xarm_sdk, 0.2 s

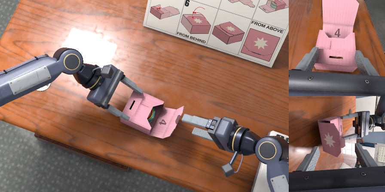R 470 -186 120, 20 87 -44, 10 43 90, 75. L 511 -6 66, -17 -80 -58, -98 21 0, 77. Base. Camera 139 -130 1294, 31 7 -95, 22 -97 0
right.set_servo_cartesian([469.9, -185.9, 119.7, 116.3, -0.1, 167.0])
right.set_gripper_position(576)
left.set_servo_cartesian([510.6, -6.4, 65.6, 179.9, -54.5, -101.9])
left.set_gripper_position(595)
base.move(0.0, 0.0, 0.0)

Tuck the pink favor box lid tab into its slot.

right.set_servo_cartesian([469.9, -186.6, 118.9, 116.3, -0.2, 167.1])
right.set_gripper_position(330)
left.set_servo_cartesian([510.5, -5.6, 62.1, 179.5, -54.1, -101.6])
base.move(0.0, 0.1, 0.0)
